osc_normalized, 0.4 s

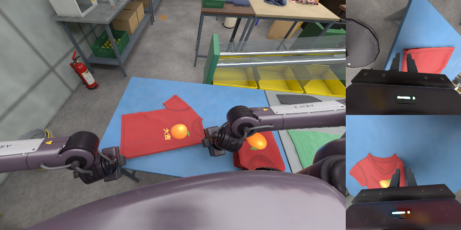R 321 -219 42, 36 0 -93, -93 0 -36, 18. L 321 172 41, 35 0 -94, 94 -1 35, 18. Base. Camera 123 -16 622, 54 -12 -83, -22 -98 0

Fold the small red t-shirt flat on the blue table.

[0.037, -0.004, 0.186, -0.001, 0.223, 0.001, 0.10, 0.036, 0.001, 0.196, -0.007, 0.222, 0.013, 0.09, 0.000, 0.000, 0.000]
